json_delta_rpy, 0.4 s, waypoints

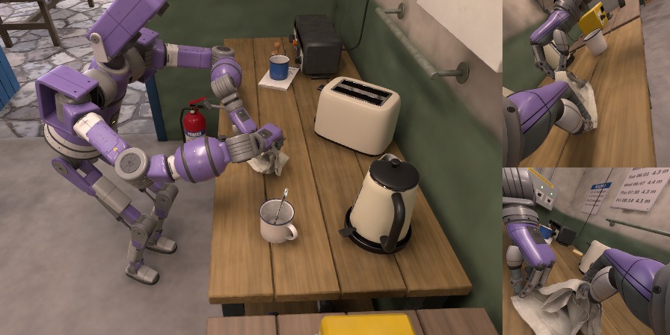R 655 -27 962, 4 49 -87, 37 80 47, 0, tips 17 43 122, 21 59 125, 4 57 124, -12 53 122. L 548 24 888, 5 -3 -100, -86 50 -6, 0, tips 15 -40 124, 16 -54 126, 7 -44 74, -10 -40 66. Camera 905 -933 1691, -25 71 -66, 95 32 -2

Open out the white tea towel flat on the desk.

{"right": {"position": {"x": 4.8, "y": -2.6, "z": -7.2}, "rotation": {"roll": -0.5, "pitch": -1.1, "yaw": -3.0}, "thumb": {"thumb_x": 0.7, "thumb_y": 12.7, "thumb_z": -5.3}, "index": {"index_x": -0.5, "index_y": -11.2, "index_z": -4.2}, "middle": {"middle_x": 0.4, "middle_y": -4.1, "middle_z": -1.9}, "ring": {"ring_x": 0.0, "ring_y": 0.4, "ring_z": 0.0}}, "left": {"position": {"x": 4.2, "y": -2.7, "z": 6.3}, "rotation": {"roll": -2.7, "pitch": -4.7, "yaw": 0.1}, "thumb": {"thumb_x": 1.9, "thumb_y": -15.4, "thumb_z": -4.4}, "index": {"index_x": 3.0, "index_y": 16.9, "index_z": -5.6}, "middle": {"middle_x": 0.0, "middle_y": -0.2, "middle_z": -2.5}, "ring": {"ring_x": 0.0, "ring_y": -0.1, "ring_z": -2.8}}}
